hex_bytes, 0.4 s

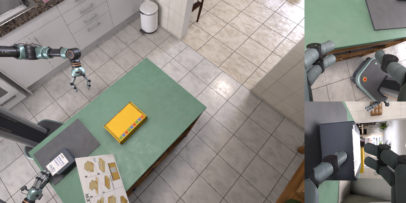R -635 1164 56, 38 11 92, 8 -99 8, 26, tips 0 -22 145, 12 21 146, -12 21 146. L -499 1117 602, 8 71 -70, -84 -33 -43, 59, tips 0 39 146, 12 -38 146, -12 -38 147. Base. Camera 1251, -1 91 41, 100 1 0

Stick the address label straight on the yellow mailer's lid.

7CC80C87B7E88077F3DBB8008337FB8007DA80A8007CE80A7FC7FB7FD800800800875800800800800800800800800800800800800
